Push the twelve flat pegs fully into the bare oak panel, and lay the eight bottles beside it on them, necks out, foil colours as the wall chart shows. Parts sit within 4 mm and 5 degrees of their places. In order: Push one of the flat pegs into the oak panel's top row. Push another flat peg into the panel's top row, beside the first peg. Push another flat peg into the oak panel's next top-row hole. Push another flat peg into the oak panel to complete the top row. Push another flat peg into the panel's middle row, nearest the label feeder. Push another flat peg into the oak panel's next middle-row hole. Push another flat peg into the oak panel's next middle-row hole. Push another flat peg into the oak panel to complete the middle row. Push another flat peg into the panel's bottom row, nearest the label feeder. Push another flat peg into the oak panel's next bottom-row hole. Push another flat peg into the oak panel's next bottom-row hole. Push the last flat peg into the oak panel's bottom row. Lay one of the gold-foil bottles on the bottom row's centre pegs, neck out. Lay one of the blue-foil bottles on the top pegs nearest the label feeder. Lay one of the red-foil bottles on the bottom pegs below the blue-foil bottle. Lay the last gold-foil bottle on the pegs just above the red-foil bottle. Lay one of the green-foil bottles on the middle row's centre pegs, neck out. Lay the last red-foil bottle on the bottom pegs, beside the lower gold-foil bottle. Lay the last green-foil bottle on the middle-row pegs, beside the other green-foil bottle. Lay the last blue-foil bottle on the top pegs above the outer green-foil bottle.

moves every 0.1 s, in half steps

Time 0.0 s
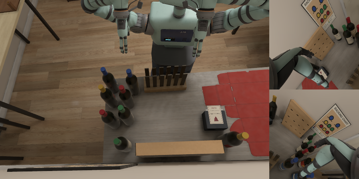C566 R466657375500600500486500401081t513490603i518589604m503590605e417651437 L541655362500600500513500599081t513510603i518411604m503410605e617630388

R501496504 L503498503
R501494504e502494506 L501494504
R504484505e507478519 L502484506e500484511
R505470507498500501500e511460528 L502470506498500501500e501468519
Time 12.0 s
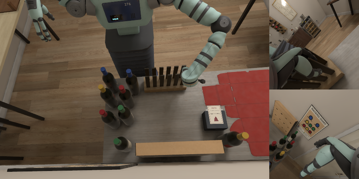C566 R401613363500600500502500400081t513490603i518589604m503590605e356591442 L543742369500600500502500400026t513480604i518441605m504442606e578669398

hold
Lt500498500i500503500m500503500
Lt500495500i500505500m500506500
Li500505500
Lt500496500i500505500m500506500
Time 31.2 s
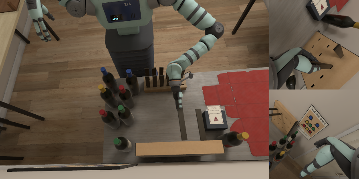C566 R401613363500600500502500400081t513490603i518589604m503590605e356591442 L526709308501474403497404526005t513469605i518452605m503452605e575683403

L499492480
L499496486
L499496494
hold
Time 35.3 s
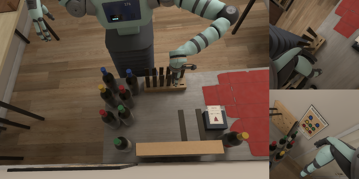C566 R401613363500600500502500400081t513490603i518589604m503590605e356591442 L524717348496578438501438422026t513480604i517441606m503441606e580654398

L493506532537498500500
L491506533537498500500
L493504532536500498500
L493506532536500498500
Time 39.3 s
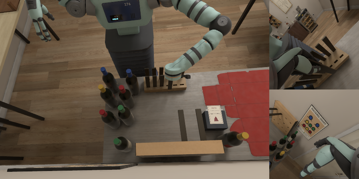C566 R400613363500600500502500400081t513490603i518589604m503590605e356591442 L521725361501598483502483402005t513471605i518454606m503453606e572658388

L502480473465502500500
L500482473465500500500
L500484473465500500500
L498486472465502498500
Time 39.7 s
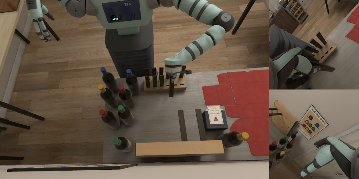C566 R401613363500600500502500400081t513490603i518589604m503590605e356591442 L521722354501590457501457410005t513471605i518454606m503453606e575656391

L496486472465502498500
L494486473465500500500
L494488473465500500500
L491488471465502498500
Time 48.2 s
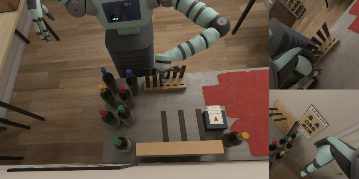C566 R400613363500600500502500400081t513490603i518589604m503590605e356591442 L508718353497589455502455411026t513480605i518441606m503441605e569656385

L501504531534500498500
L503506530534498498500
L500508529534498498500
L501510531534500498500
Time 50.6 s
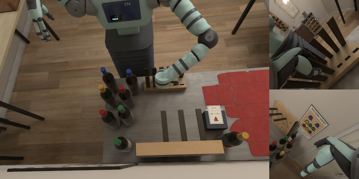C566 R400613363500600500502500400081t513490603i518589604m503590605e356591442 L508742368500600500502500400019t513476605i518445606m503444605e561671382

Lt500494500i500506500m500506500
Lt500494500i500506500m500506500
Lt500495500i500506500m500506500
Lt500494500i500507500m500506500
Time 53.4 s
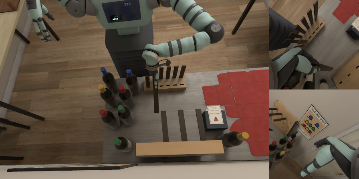C566 R400613363500600500502500400081t513490603i518589604m503590605e356591442 L497712340501551414499414449005t512472605i517456606m503453605e563659380

L477494472463502500500
L479496472463500498500
L481496472465500498500
L481496470465502500500
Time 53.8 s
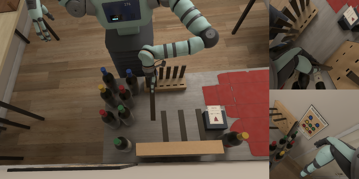C566 R400613363500600500502500400081t513490603i518589604m503590605e356591442 L492711333501526403498404474005t512472605i517456606m503453605e559665379

L481496470463502500500
L481496470463500498500
L483496469465500498500
L483498469465502498500
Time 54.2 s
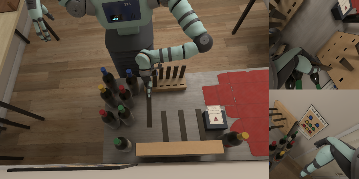C566 R400613363500600500502500400081t513490603i518589604m503590605e356591442 L488710326501503400498400497005t512472605i517456606m503453605e554671377

L484498465465502498500
L485498460465500500500
L488498458473500500500
L492498457481502498500
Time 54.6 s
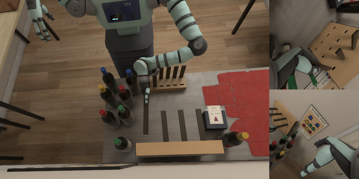C566 R400613363500600500502500400081t513490603i518589604m503590605e356591442 L484709315500477403497403523005t512472605i517456606m503453605e549676376

L497498462489502498500
L501498471
L504498481
L502498489
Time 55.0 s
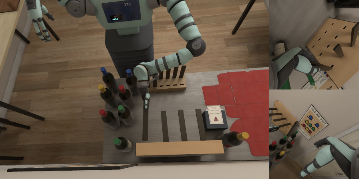C566 R400613363500600500502500400081t513490603i518589604m503590605e356591442 L484709309499474403497403526005t512472605i517456606m503453605e547675375

L501498496
hold
hold
L502496501499498506500
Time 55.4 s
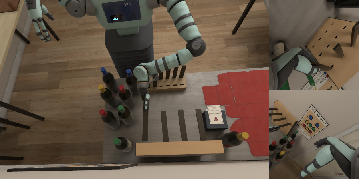C566 R400613363500600500502500400081t513490603i518589604m503590605e355591442 L484709308500474403497403526005t512472605i517456606m503453605e547674374

L502496501501494514500
L500496502504492516500
L500494502504494516500
L500494502504494516500
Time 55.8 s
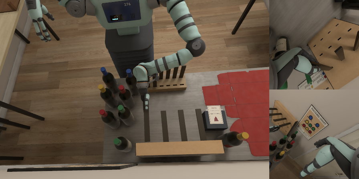C566 R400613363500600500502500400081t513490603i518589604m503590605e356591442 L484708308507478403508403523005t512472605i517456606m503453605e547676375

L500496500503496512500
L501496498501498506500
L501496496
hold
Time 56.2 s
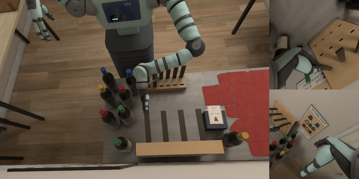C566 R400613363500600500502500400081t513490603i518589604m503590605e356591442 L484708307510479403511403522005t512472605i517456606m503453605e547676375

L502496501498500500500
hold
hold
L498498500
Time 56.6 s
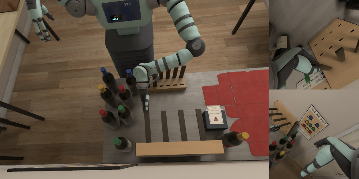C566 R400613363500600500502500400081t513490603i518589604m503590605e356591442 L484708307510479403512403522005t512472605i517456606m503453605e547676375

L495500497
L497500495
L499498494
L501496494
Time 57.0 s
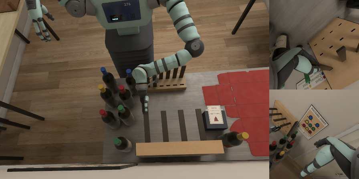C566 R400613363500600500502500400081t513490603i518589604m503590605e356591442 L484709305510479403512403522005t512472605i517456606m503453605e545676374

L502496491
hold
hold
hold
L504494491502502501500t503487496i500503498m500501500
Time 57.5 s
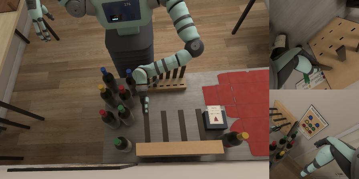C566 R400613363500600500502500400081t513490603i518589604m503590605e355591442 L484709304510479403511403522005t512472605i517456606m503453605e545676374

L506492480t503482494i500506497m500502500
L506494472500502500500t504481493i500507496m500503499
L503496467
L503496470t503483494i499509496
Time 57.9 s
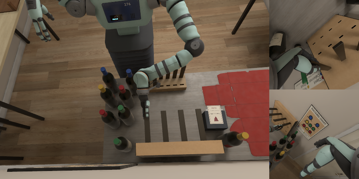C566 R400613363500600500502500400081t513490603i518589604m503590605e356591442 L484708298509480402512403521004t512470605i518454606m503452605e544673373

L501496477t502487496i499507497
L501498485t501496499i500503500m500501500
L503498493500500500500t500501500i501500500m500499500
Lt500501500i500499500
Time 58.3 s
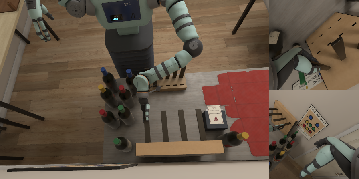C566 R400613363500600500502500400081t513490603i518589604m503590605e355591442 L484708294509480402512403521006t512471605i518454606m503452605e543672372

Lt500502500i500498500m500498500
Lt500502500i500497500m500497500
Lt501505499i500493499m500495500
Lt501509499i500488499m500490500
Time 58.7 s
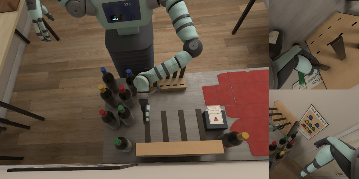C566 R400613362500600500502500400081t513490603i518589604m503590605e356591442 L485708293509480402512403521012t512474605i518451606m503448605e543672372

L501494531t501506500m500493500
L500496564i500494500e521506512
L501498586504500501500i500499500m501499500
L501498594513500501500
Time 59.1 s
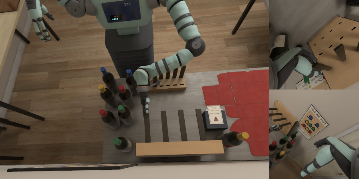C566 R400613363500600500502500400081t513490603i518589604m503590605e355590443 L484708305508482402512403519027t513480605i518441605m503441605e547674374

L503500583521502501500
L507498564529502501500
L506500552535502500500
L506500546537504500500
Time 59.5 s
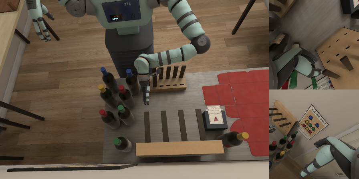C566 R400613363500600500502500400081t513490603i518589604m503590605e355590442 L485709320507502400513401498026t513480605i518441605m504441605e552672377

L508500543535504502500
L508500543535502502500
L507502541537502500500
L507502541537502500500
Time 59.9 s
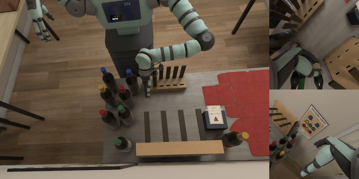C566 R400613363500600500502500400081t513490603i518589604m503590605e355590442 L487711329504529404514405472026t513480605i518441605m504441605e556667377

L507502541537502500500
L509504539537502500500
L509504537537502500500
L509504537537504500500
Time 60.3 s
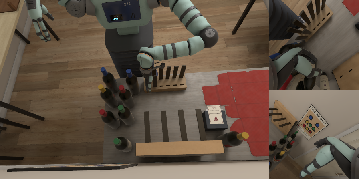C566 R400613363500600500502500400081t513490603i518589604m503590605e355590442 L489713338502554416513416447026t513480605i518441605m504441605e558662377

L509504537537504500500
L508504535537502500500
L508506535539502499500
L508506535537504500500
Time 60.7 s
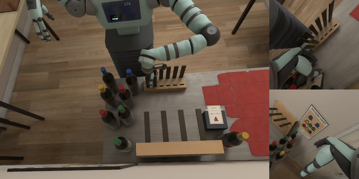C566 R400613363500600500502500400081t513490603i518589604m503590605e355590442 L490716346501575434511434425026t513480605i518441605m504441605e558658377

L510506533536504498500
L510506533536504498500
L509508531537504500500
L509508531537504500500
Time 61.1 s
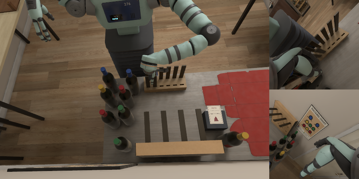C566 R400613363500600500502500400081t513490603i518589604m503590605e355590442 L492718354499590457508457410026t513480605i518441605m504441605e558657376

L509508531534504498500
L511508528534504498500
L511510528534504498500
L513512530534504498500
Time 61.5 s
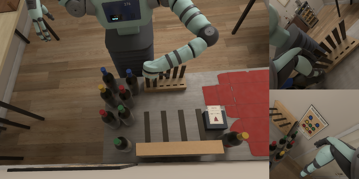C566 R400613363500600500502500400081t513490603i518589604m503590605e355590442 L494721361500598483504483402026t513480605i518441605m504441605e556658375

L514516534529504500500
L514520534522502499500
L510514524512502499500
hold
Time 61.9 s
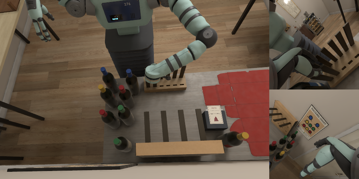C566 R400613363500600500502500400081t513490603i518589604m503590605e355590442 L497725368500600500502500400026t513480605i518441605m504441605e556661376

L501498504500500500500
hold
hold
L500516502
L500538502
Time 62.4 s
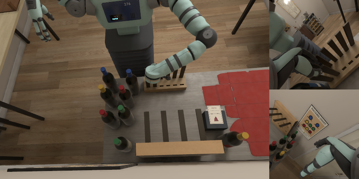C566 R400613363500600500502500400081t513490603i518589604m503590605e355590442 L497727368500600500502500400026t513480605i518441605m504441605e556662376

L500552502
L500558502500500500500
L500552502
L500540502
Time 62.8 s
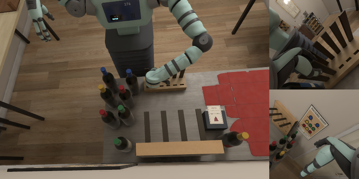C566 R400613363500600500502500400081t513490603i518589604m503590605e355590442 L497739368500600501502501400026t513480605i518441605m504441605e553671377

L500524502
hold
hold
Lt500497500i500502500m500502500
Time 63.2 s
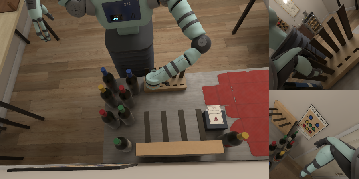C566 R400613363500600500502500400081t513490603i518589604m503590605e355590442 L497742368500600500502500400026t513480605i518442605m504441605e553673377

Lt500493500i500505500m500505500
Lm500505500
Lt500494500i500505500m500505500
Lt500494500i500505500m500505500
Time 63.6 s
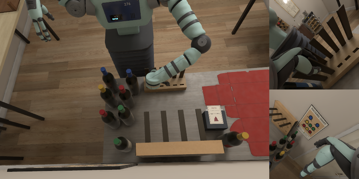C566 R400613363500600500502500400081t513490603i518589604m503590605e355590442 L497742368500600500502500400013t513473605i518447605m504447605e553673377

Lt500494500i500505500m500505500
Lt500494500i500506500m500505500
Lt500494500i500506500m500505500
Lt500497499i500502499m500501499
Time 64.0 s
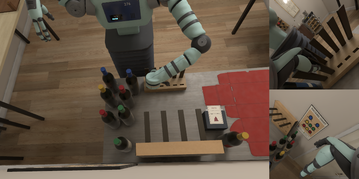C566 R400613363500600500502500400081t513490603i518589604m503590605e355590442 L497742368500600500502500400005t513469606i518452606m504452606e553673377

Lt500493497i499503498m500501498
L502496501m500501499
L500478502t500494498
L500456502
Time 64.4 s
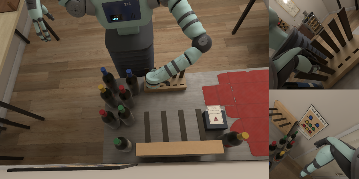C566 R400613363500600500502500400081t513490603i518589604m503590605e355590442 L497739368500600500502500400005t513468605i518451605m504451606e553672377

L507444496498500500500
L518440488494500499500
L530456477484500500500
L538480469473500500500
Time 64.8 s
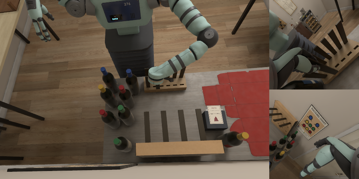C566 R400613363500600500502500400081t513490603i518589604m503590605e355590442 L502729363500600490502490400005t513468605i517451605m504451606e558664378

L540494468469500499500
L537498473465500498500
L531500476465500500500
L530500477465502500500
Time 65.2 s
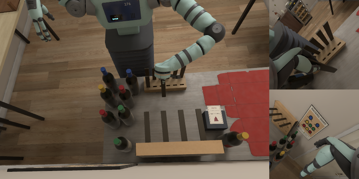C566 R400613363500600500502500400081t513490603i518589604m503590605e355590442 L510730356500594465502465406005t513468605i517451605m504451606e566663384

L531500476465502498500
L531500476465500498500
L531500476465500500500
L531502476465500500500
